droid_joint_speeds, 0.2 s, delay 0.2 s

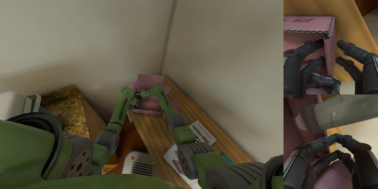R joints -17 25 27 26 75 -75 -64, 600 151 88, 11 79 -60, 7 60 80, 0, tips 19 4 141, 18 10 148, -18 13 150, -18 6 142. L joints -3 -19 60 57 36 -100 -57, 528 151 62, 25 -10 -96, 3 99 -10, 20, tips 18 18 147, 18 -18 147, -18 -18 147, -18 18 147. Torso joints 776. Base. Camera 99 13 814, 59 10 -80, 16 -99 0

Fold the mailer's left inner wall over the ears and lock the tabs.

[0.00, 0.00, 0.00, 0.00, 0.00, 0.00, 0.00, 1.00, 0.000, 0.000, 0.000, 0.000, 0.000, 0.000, 0.000, 0.000, 0.000, 0.000, 0.000, 0.000, -0.04, -0.39, 0.34, 0.28, 0.11, -0.33, 0.23, 0.84, 0.000, 0.000, 0.000, 0.000, 0.000, 0.000, 0.000, 0.000, 0.000, 0.000, 0.000, 0.000, 0.000, 0.000, 0.000, 0.00]
